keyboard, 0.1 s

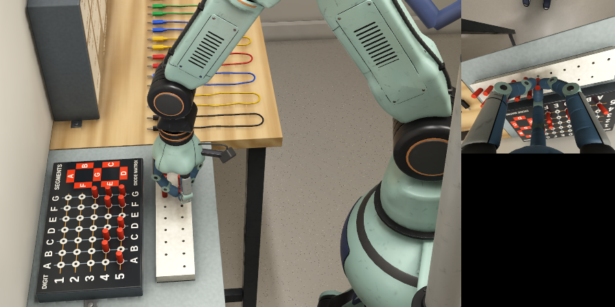R -87 974 845, 1 100 0, -65 0 -76, 5, tips 0 -11 145, 8 5 145, -9 5 145. Base. Camera 1036, 0 72 70, 100 -1 0

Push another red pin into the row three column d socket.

> a8 r3 s4 z10
